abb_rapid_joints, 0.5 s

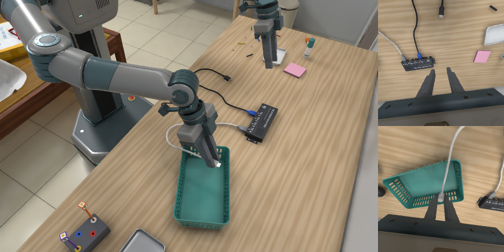R joints 90 17 -95 50 -95 65 -158, 888 -158 97, 36 8 -93, -23 97 0, 19. L joints 100 32 -99 72 85 -78 53, 810 264 180, 30 6 -95, -20 98 0, 38. Torso joints 652. Camera 1123 -517 758, -43 47 -77, 74 67 0
T_ROB_R: MoveAbsJ [89.8,17.2,-94.9,50.2,-95.1,65.3,-158.3], vmax, fine, tool0;
T_ROB_R: g_MoveTo 18.7;
T_ROB_L: MoveAbsJ [100.1,31.8,-99.0,72.4,84.6,-78.0,53.2], vmax, fine, tool0;
T_ROB_L: g_MoveTo 37.8;
Set_torso [652.0];

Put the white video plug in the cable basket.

T_ROB_R: MoveAbsJ [87.0,16.7,-95.4,49.0,-96.1,62.6,-158.6], vmax, fine, tool0;
T_ROB_R: g_MoveTo 0.1;
T_ROB_L: MoveAbsJ [100.1,31.7,-99.0,72.3,84.6,-78.0,53.1], vmax, fine, tool0;
